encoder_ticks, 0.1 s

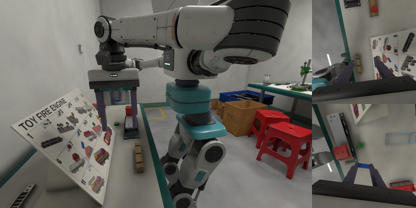R joints 78 43 -72 109 -96 102 -3, 437 -187 144, 1 -1 -100, 92 -40 1, 43. L joints 118 71 -106 117 -78 95 -44, 380 331 201, 0 1 -100, 100 1 0, 77. Torso joints 357. Base. Camera 339 745 395, -16 -94 -30, -98 17 -1
2939,2540,1234,3284,961,3214,2010,43,3386,2858,838,3384,1161,3130,1547,77,357,0,0,2048

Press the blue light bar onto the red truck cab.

2987,2509,1196,3365,1018,3206,1997,33,3387,2858,839,3384,1161,3131,1547,77,356,0,0,2048
